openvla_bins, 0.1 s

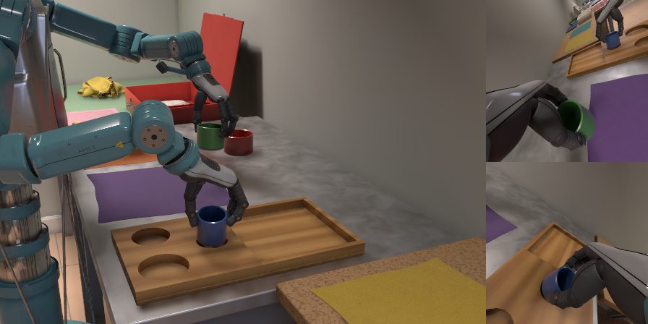R -52 100 984, -4 89 46, 96 -10 26, 48, tips 16 11 125, 21 74 125, 4 74 126. L -77 -78 1333, -6 97 23, -83 -18 53, 63, tips 15 -5 124, 21 -83 125, 4 -83 125. Base. Camera 498, 0 -94 -34

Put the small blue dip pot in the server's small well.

128 129 129 122 129 126 89 128 128 128 128 128 128 128 128 128 128 128 128 128 128 128 128 128 128 128 128 128 128 128 128 128 128 128 128
